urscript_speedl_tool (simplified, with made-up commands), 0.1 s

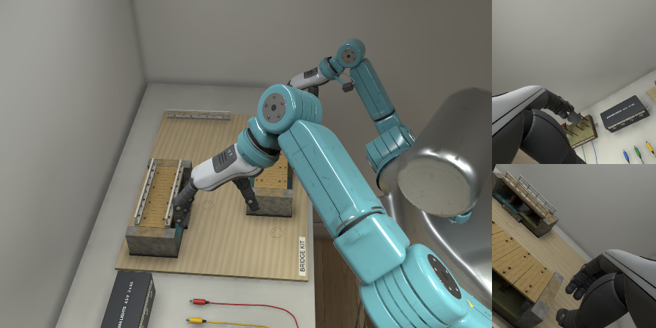R 145 883 1167, -13 99 2, -99 -13 9, 24, tips 16 28 124, 21 66 125, 4 68 125. L -47 618 546, 0 100 0, 98 0 19, 96, tips 15 12 123, 21 -106 124, 4 -106 125. Base. Camera 1909, 0 69 73, 100 0 0

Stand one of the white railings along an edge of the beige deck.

right: speedl(in_tool([-0.060, -0.073, 0.080, -0.16, -0.06, 0.07]), a=5)
right: rq_move(206)
right: set_thumb([0.000, 0.000, 0.000])
right: set_index([0.000, 0.000, 0.000])
right: set_middle([0.000, 0.020, 0.002])
left: speedl(in_tool([0.000, 0.000, 0.000, 0.00, 0.00, 0.00]), a=5)
left: rq_move(0)
left: set_thumb([0.000, 0.000, 0.000])
left: set_index([0.000, 0.000, 0.000])
left: set_middle([0.000, 0.000, 0.000])
set_base([0.000, 0.000, 0.00])
